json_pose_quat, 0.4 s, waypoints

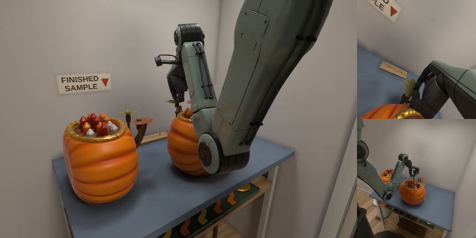R 501 -226 233, -4 -14 -99, 86 -50 4, 1, tips 23 40 128, 25 68 130, 8 54 76, -13 51 67. Base. Camera -13 336 414, 64 -70 -31, -74 -68 2
{"arm": {"position": [0.501, -0.226, 0.233], "rotation": [0.052, 0.865, 0.496, -0.052], "gripper": 0.001, "thumb": [0.023, 0.040, 0.128], "index": [0.025, 0.068, 0.130], "middle": [0.008, 0.054, 0.076], "ring": [-0.013, 0.051, 0.067]}, "base": [0.000, 0.000, 0.000]}

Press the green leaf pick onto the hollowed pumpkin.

{"arm": {"position": [0.501, -0.227, 0.223], "gripper": 0.000, "thumb": [0.023, 0.046, 0.125], "index": [0.026, 0.063, 0.127]}}
